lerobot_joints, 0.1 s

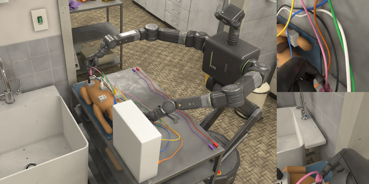R joints 97 55 -92 54 -94 45 -122, 694 -493 120, 36 43 -83, 70 -71 -6, 0, tips 16 37 124, 16 59 125, 7 45 63, -10 43 56, -22 41 51. L joints 101 16 -117 67 76 -23 -56, 723 51 54, 86 19 -48, 4 90 42, 1, tips 15 -36 124, 17 -58 125, 7 -45 62, -10 -43 56, -22 -42 51. Torso joints 241. Base. Camera 1389 915 1141, -48 -64 -60, -81 58 4
{"right_j1.pos": 96.5, "right_j2.pos": 55.5, "right_j3.pos": -91.8, "right_j4.pos": 54.0, "right_j5.pos": -94.3, "right_j6.pos": 44.5, "right_j7.pos": -121.7, "right_grip.pos": 0, "right_thumb_x.pos": 15.7, "right_thumb_y.pos": 36.7, "right_thumb_z.pos": 123.8, "right_index_x.pos": 16.4, "right_index_y.pos": 59.0, "right_index_z.pos": 125.1, "right_middle_x.pos": 6.7, "right_middle_y.pos": 45.0, "right_middle_z.pos": 62.7, "right_ring_x.pos": -10.1, "right_ring_y.pos": 43.0, "right_ring_z.pos": 55.8, "right_little_x.pos": -21.7, "right_little_y.pos": 41.3, "right_little_z.pos": 51.1, "left_j1.pos": 101.3, "left_j2.pos": 16.5, "left_j3.pos": -116.6, "left_j4.pos": 66.9, "left_j5.pos": 75.5, "left_j6.pos": -23.4, "left_j7.pos": -55.5, "left_grip.pos": 1, "left_thumb_x.pos": 14.6, "left_thumb_y.pos": -35.8, "left_thumb_z.pos": 123.5, "left_index_x.pos": 16.8, "left_index_y.pos": -57.9, "left_index_z.pos": 125.2, "left_middle_x.pos": 6.6, "left_middle_y.pos": -44.8, "left_middle_z.pos": 62.3, "left_ring_x.pos": -10.3, "left_ring_y.pos": -43.2, "left_ring_z.pos": 55.9, "left_little_x.pos": -21.8, "left_little_y.pos": -41.7, "left_little_z.pos": 50.9, "t1.pos": 240.9, "forward.pos": 0.0, "left.pos": 0.0, "turn_left.pos": 0.0}

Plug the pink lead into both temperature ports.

{"right_j1.pos": 95.8, "right_j2.pos": 55.1, "right_j3.pos": -91.9, "right_j4.pos": 53.7, "right_j5.pos": -94.4, "right_j6.pos": 43.7, "right_j7.pos": -121.4, "right_grip.pos": 0, "right_thumb_x.pos": 20.2, "right_thumb_y.pos": 67.8, "right_thumb_z.pos": 108.7, "right_index_x.pos": 21.5, "right_index_y.pos": 29.1, "right_index_z.pos": 109.5, "right_middle_x.pos": 6.7, "right_middle_y.pos": 44.5, "right_middle_z.pos": 62.9, "right_ring_x.pos": -10.4, "right_ring_y.pos": 42.5, "right_ring_z.pos": 55.9, "right_little_x.pos": -21.0, "right_little_y.pos": 40.5, "right_little_z.pos": 51.7, "left_j1.pos": 100.6, "left_j2.pos": 15.8, "left_j3.pos": -115.7, "left_j4.pos": 64.3, "left_j5.pos": 80.5, "left_j6.pos": -23.5, "left_j7.pos": -61.5, "left_grip.pos": 0, "left_thumb_x.pos": 19.0, "left_thumb_y.pos": -66.7, "left_thumb_z.pos": 109.0, "left_index_x.pos": 21.9, "left_index_y.pos": -25.8, "left_index_z.pos": 108.0, "left_middle_x.pos": 6.6, "left_middle_y.pos": -44.3, "left_middle_z.pos": 62.9, "left_ring_x.pos": -10.7, "left_ring_y.pos": -42.8, "left_ring_z.pos": 55.4, "left_little_x.pos": -21.4, "left_little_y.pos": -41.6, "left_little_z.pos": 50.8, "t1.pos": 240.9, "forward.pos": 0.1, "left.pos": 0.0, "turn_left.pos": 0.0}
